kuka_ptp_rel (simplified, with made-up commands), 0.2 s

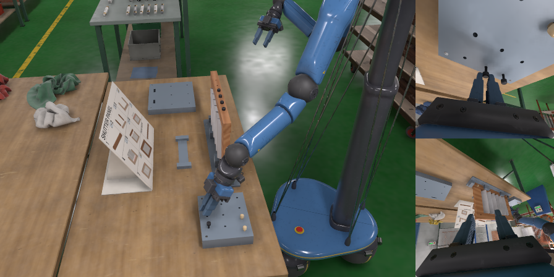R joints 21 -7 127 51 -111 -67, 403 -163 341, 25 69 -68, -94 34 0, 45. L joints 57 19 54 10 -44 -19, 404 665 75, 37 34 -87, -69 72 0, 12. Torso joints 845. Base. Camera 121 1463 982, 26 -77 -59, -95 -31 -2

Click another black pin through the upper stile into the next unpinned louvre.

R: PTP_REL {A1 0.08, A2 -0.01, A3 0.00, A4 0.04, A5 -0.04, A6 -0.05}
L: PTP_REL {A1 0.00, A2 -1.01, A3 3.64, A4 -0.45, A5 -2.57, A6 0.63}
L: GRIP(0.4)
